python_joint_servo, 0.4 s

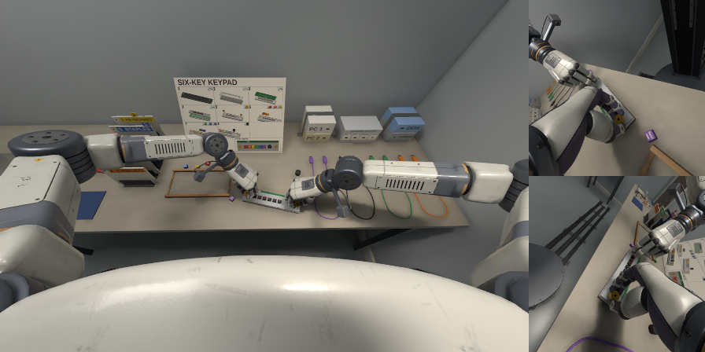R joints 69 56 -105 120 78 -35 -24, 369 -119 38, 0 -1 -100, 9 100 -1, 12, tips 14 33 124, 24 60 125, 7 60 125, -10 42 57, -22 42 51. L joints 73 38 -102 99 109 -53 -72, 414 68 38, 0 0 -100, 49 87 0, 11, tips 16 -34 124, 24 -61 125, 6 -60 125, -10 -41 57, -21 -40 52. Torso joints 731. Base. Head 0 58. Camera 119 0 628, 53 0 -85, 0 -100 0
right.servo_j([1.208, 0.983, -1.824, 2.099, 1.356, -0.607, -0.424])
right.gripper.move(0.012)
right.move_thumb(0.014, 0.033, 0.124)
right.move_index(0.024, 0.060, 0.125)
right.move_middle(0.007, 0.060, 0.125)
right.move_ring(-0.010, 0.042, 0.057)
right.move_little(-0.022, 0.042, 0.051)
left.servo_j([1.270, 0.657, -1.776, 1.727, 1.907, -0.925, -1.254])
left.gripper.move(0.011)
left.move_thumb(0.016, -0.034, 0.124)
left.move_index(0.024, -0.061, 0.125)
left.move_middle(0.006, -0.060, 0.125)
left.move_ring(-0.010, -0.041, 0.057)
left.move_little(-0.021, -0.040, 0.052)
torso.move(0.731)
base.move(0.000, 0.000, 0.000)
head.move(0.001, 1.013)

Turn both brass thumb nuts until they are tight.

right.servo_j([0.984, 1.029, -1.654, 2.245, 0.677, -0.725, 0.458])
right.gripper.move(0.000)
right.move_thumb(0.018, 0.047, 0.119)
right.move_index(0.023, 0.052, 0.122)
right.move_middle(0.006, 0.054, 0.123)
right.move_ring(-0.010, 0.042, 0.056)
left.servo_j([1.313, 0.369, -1.801, 1.475, 1.961, -1.474, -2.010])
left.gripper.move(0.000)
left.move_thumb(0.015, -0.048, 0.119)
left.move_index(0.023, -0.053, 0.123)
left.move_middle(0.006, -0.053, 0.122)
left.move_ring(-0.011, -0.042, 0.056)
head.move(0.002, 1.013)
